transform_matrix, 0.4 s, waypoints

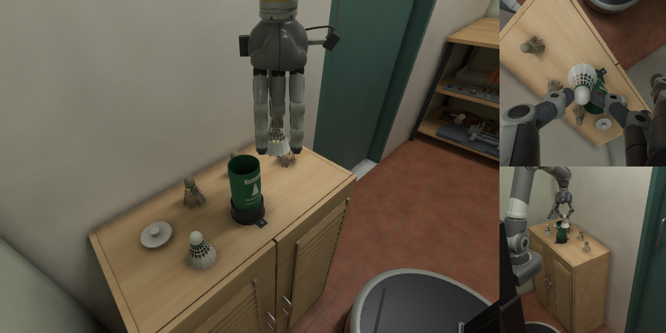R 586 109 254, 1 0 -100, -50 87 0, 20, tips 0 -24 175, 30 101 174, 0 20 177, -30 101 174. Camera 375 523 515, 43 -63 -65, -85 -53 -6
matrix: -0.865 -0.501 0.009 0.586 -0.501 0.865 0.002 0.109 -0.009 -0.003 -1.000 0.254; gripper: 0.020; thumb: 0.000 -0.024 0.175; index: 0.030 0.101 0.174; middle: 0.000 0.020 0.177; ring: -0.030 0.101 0.174

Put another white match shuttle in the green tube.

matrix: -0.866 -0.500 0.002 0.620 -0.500 0.866 0.000 0.167 -0.002 -0.001 -1.000 0.265; gripper: 0.005; thumb: 0.000 -0.015 0.172; middle: 0.000 0.007 0.173
